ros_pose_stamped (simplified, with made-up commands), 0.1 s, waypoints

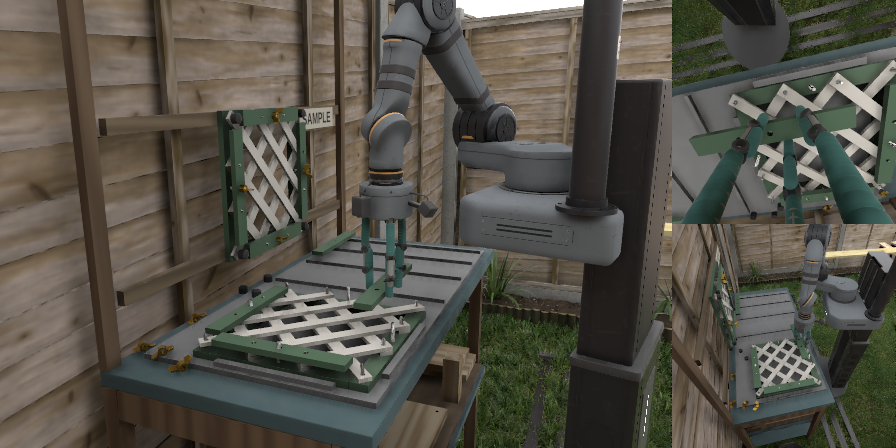R 287 193 115, 1 -1 -100, -68 73 -1, 49. Base. Camera -268 1095 476, 58 -78 -22, -80 -60 -1
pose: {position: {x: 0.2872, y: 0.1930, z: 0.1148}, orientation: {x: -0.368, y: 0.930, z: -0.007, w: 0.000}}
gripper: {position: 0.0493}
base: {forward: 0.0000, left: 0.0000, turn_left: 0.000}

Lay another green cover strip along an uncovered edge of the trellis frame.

pose: {position: {x: 0.2403, y: 0.2507, z: 0.1135}, orientation: {x: -0.398, y: 0.917, z: -0.003, w: 0.000}}
gripper: {position: 0.0407}
base: {forward: -0.0005, left: 0.0003, turn_left: 0.000}
